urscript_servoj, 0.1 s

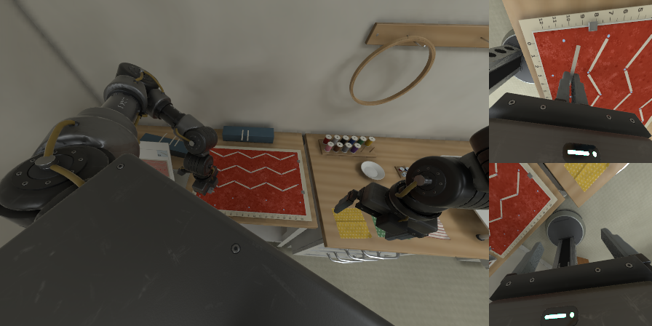R joints 107 23 -93 141 -80 12 -151, 354 -155 1108, 0 0 -100, 0 -100 0, 110. L joints 78 51 -123 136 -63 -35 -91, 284 320 875, 1 1 -100, 99 17 1, 6. Torso joints 836. Base. Head 32 56. Camera 110 37 1520, 47 30 -83, 53 -85 0
servoj([1.8680, 0.4098, -1.6277, 2.4672, -1.3937, 0.2164, -2.6435]) # right
rq_move(0) # right
servoj([1.3569, 0.8880, -2.1437, 2.3697, -1.1077, -0.6164, -1.5959]) # left
rq_move(241) # left
set_torso([0.836])
set_base([0.000, 0.000, 0.0000])
set_head([0.5580, 0.9782])

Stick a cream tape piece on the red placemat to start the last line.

servoj([1.8685, 0.4074, -1.6272, 2.4669, -1.3935, 0.2168, -2.6413]) # right
servoj([1.2529, 0.8408, -2.1590, 2.3818, -1.0896, -0.7284, -1.6811]) # left
rq_move(247) # left
set_base([0.000, 0.000, -0.0001])
